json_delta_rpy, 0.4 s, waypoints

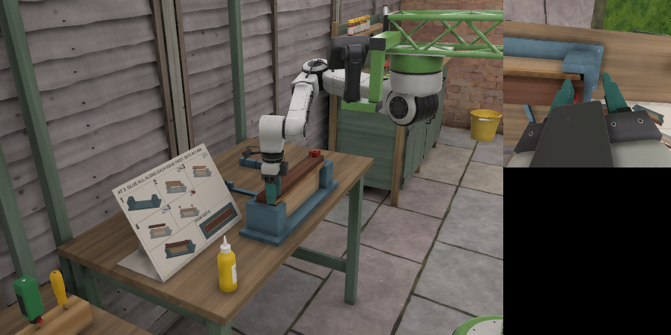R 678 207 158, 0 -1 -100, -26 97 -1, 50. Base. Camera 53 1305 800, 49 -77 -39, -85 -52 -4

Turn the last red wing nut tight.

{"arm": {"position": {"x": 32.0, "y": 20.4, "z": -0.1}, "rotation": {"roll": 0.6, "pitch": -0.1, "yaw": 14.6}}, "base": {"forward": 0.0, "left": 0.1, "turn_left": 0.0}}
